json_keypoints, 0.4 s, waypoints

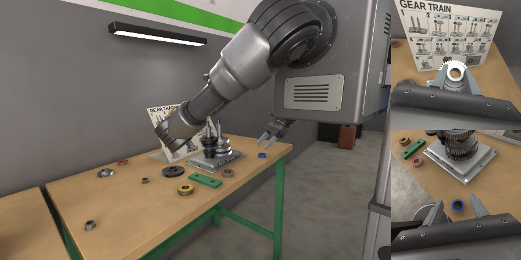R 396 -165 63, 33 62 -71, 89 -46 1, 61. L 560 50 250, 78 -13 -62, -16 -99 0, 38. Base. Camera -150 630 358, 79 -57 -22, -60 -80 -6
{"right": {"points": [356.6, -239.5, 148.2, 360.3, -146.0, 62.9, 431.8, -183.2, 63.4]}, "left": {"points": [467.1, 65.5, 323.6, 555.8, 22.1, 249.7, 564.9, 78.9, 249.6]}, "base": [0.0, 0.0, 0.000]}

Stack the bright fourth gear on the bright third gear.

{"right": {"points": [356.4, -239.7, 148.3, 360.2, -146.2, 63.0, 431.7, -183.4, 63.5]}, "left": {"points": [439.4, 20.8, 319.8, 527.1, -15.6, 245.8, 532.8, 3.6, 245.8]}, "base": [0.1, 0.1, 0.000]}
